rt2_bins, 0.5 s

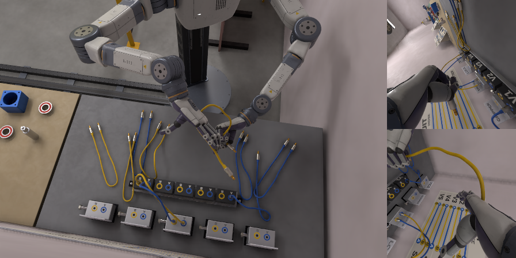R 690 -303 390, 61 -50 -61, 63 78 0, 96, tips 15 -36 107, 21 129 108, 4 130 109, -13 130 105, -30 124 85. L 686 -179 179, 81 -53 -24, 55 83 2, 0, tips 35 -65 101, 21 -42 64, 5 -41 64, -10 -38 58, -22 -37 55. Base. Camera 962 -377 1184, -36 12 -92, 34 94 -1

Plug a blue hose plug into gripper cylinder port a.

0 108 129 104 165 185 133 0 128 128 128 128 128 128 128 128 128 128 128 128 128 128 128 128 128 128 128 128 128 255 128 128 128 128 128 128 128 128 128 128 128 128 128 127 127 128 128 128
